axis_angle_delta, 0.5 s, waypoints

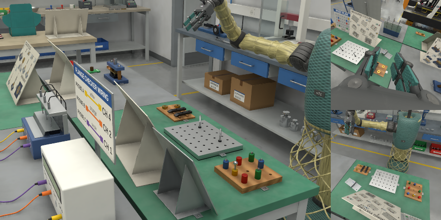R 608 -516 432, 81 20 -55, 17 -98 -11, 39. Camera 1745 1141 753, -48 -80 -37, -86 51 1

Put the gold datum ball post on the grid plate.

position: 14.7 13.1 -0.6; rotation: -0.30 0.82 -0.49 8.0
